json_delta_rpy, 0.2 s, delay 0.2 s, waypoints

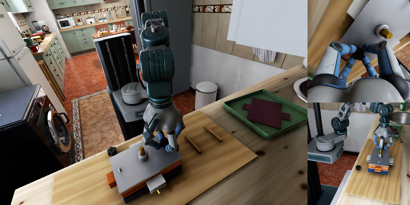R 515 -48 103, 0 0 -100, -100 5 0, 26, tips 0 -22 156, 25 0 157, 0 23 157, -25 0 157. Base. Camera 798 -184 484, -76 31 -58, 45 89 -11

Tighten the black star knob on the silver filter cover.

{"arm": {"position": {"x": -0.9, "y": -0.1, "z": 1.9}, "rotation": {"roll": 0.0, "pitch": 0.0, "yaw": 34.2}, "grip": 0.27, "thumb": {"thumb_x": 0.0, "thumb_y": -10.4, "thumb_z": 0.3}, "index": {"index_x": 7.0, "index_y": 0.0, "index_z": 0.3}, "middle": {"middle_x": 0.0, "middle_y": 9.1, "middle_z": 0.2}, "ring": {"ring_x": -8.4, "ring_y": 0.0, "ring_z": 0.3}}}
